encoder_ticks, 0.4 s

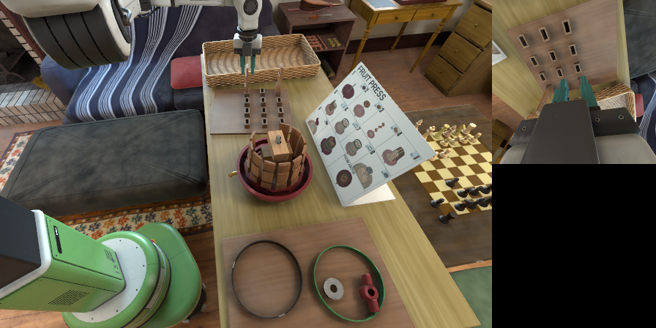R joints -71 80 97 90 -80 -83 109, 778 200 213, 0 0 -100, -78 63 0, 26. Torso joints 551. Base. Camera 330 -452 705, 32 48 -82, 82 -57 -1
1235,2962,3155,3069,1134,1104,3292,26,551,0,0,2048

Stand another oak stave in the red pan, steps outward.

1287,2953,3124,2826,1118,1114,3425,26,551,0,0,2048
